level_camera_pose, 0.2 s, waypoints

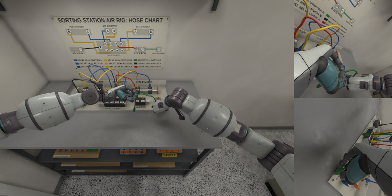R 111 618 522, 30 74 61, -94 34 4, 0, tips 19 48 152, 35 70 155, 9 62 151. L -60 485 491, 93 33 -19, -14 -17 -98, 0, tips 24 -47 133, 28 -65 135, 9 -56 78. Base. Head 0 45. Camera 665, 0 71 71, 100 0 0
R528655381530574561406534504000t500500500i500500500m500500500 L485621373593533481486483402000t500500500i500500500m500500500 B500500500 E500500

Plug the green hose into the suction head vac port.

R528644381t506517494i496484493m499497498 L486620375593531479483487402000t504478486i504521485m500501500
